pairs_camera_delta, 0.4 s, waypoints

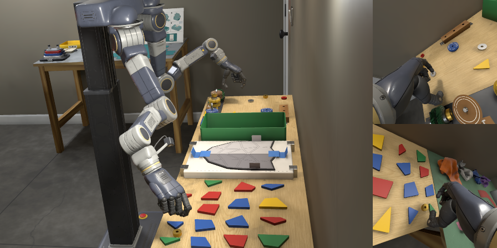R -33 253 1256, 8 92 38, 72 21 -66, 24, tips 16 20 106, 17 74 108, 6 44 74, -10 40 66, -22 39 60. L 237 -182 2219, 6 95 29, -98 1 17, 40, tips 15 -9 117, 15 -85 118, 7 -43 74, -10 -40 66, -21 -39 59. Base. Camera 775, -8 -92 -38

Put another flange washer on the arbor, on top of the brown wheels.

R: position x=+0 y=+0 z=+0 grip=+1 thumb thumb_x=+0 thumb_y=+0 thumb_z=+1 index index_x=+0 index_y=+0 index_z=+0 middle middle_x=+0 middle_y=+0 middle_z=+0 little little_x=+0 little_y=+0 little_z=+0 | L: position x=+83 y=+40 z=+42 rotation rx=+0.1 ry=-0.1 rz=-0.5 grip=-1 thumb thumb_x=+0 thumb_y=+0 thumb_z=+0 index index_x=+0 index_y=+0 index_z=+0 middle middle_x=+0 middle_y=+0 middle_z=-1 ring ring_x=+0 ring_y=+1 ring_z=+0 little little_x=+1 little_y=+1 little_z=-1 | base forward=+0 left=+0 turn_left=+0.0
